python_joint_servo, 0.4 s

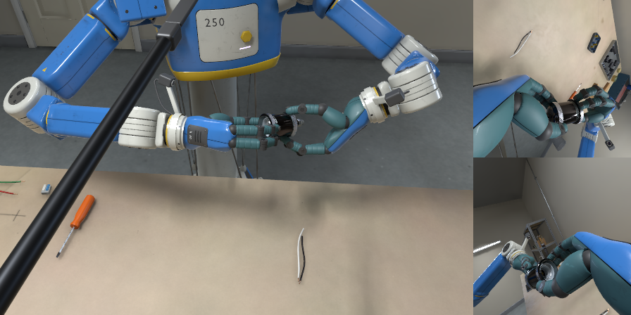R joints 32 57 -29 116 117 -21 20, 530 -42 267, -15 96 -22, 92 22 32, 43, tips 16 18 124, 21 76 126, 4 76 125. L joints 51 43 -29 93 115 -80 105, 527 10 256, -43 -90 10, -24 22 95, 38, tips 15 -19 124, 20 -72 125, 4 -73 125. Torso joints 646. Base. Camera 1057 -235 742, -69 19 -70, 27 96 0
right.servo_j([0.557, 0.991, -0.505, 2.021, 2.039, -0.368, 0.355])
right.gripper.move(0.043)
right.move_thumb(0.016, 0.018, 0.124)
right.move_index(0.021, 0.076, 0.126)
right.move_middle(0.004, 0.076, 0.125)
left.servo_j([0.887, 0.752, -0.506, 1.626, 2.013, -1.391, 1.835])
left.gripper.move(0.038)
left.move_thumb(0.015, -0.019, 0.124)
left.move_index(0.020, -0.072, 0.125)
left.move_middle(0.004, -0.073, 0.125)
torso.move(0.646)
base.move(0.000, 0.000, 0.000)

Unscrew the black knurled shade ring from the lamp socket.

right.servo_j([0.469, 0.422, -0.124, 1.686, 2.269, -1.016, -0.771])
right.gripper.move(0.028)
right.move_thumb(0.017, 0.032, 0.122)
right.move_index(0.021, 0.067, 0.124)
right.move_middle(0.004, 0.070, 0.124)
left.servo_j([0.904, 0.660, -0.531, 1.425, 2.226, -1.545, 1.944])
left.gripper.move(0.023)
left.move_thumb(0.019, -0.048, 0.116)
left.move_index(0.019, -0.053, 0.120)
left.move_middle(0.005, -0.061, 0.122)
